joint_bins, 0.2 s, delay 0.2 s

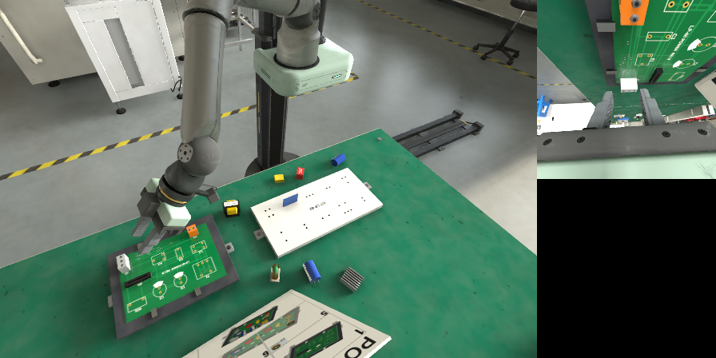R joints 64 64 27 73 84 -40 -79, 484 -634 83, 9 -71 -70, 99 12 0, 37. Torso joints 540. Camera 825 -525 578, -57 31 -76, 46 89 2

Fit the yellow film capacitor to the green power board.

138 113 135 167 85 135 155 85 128
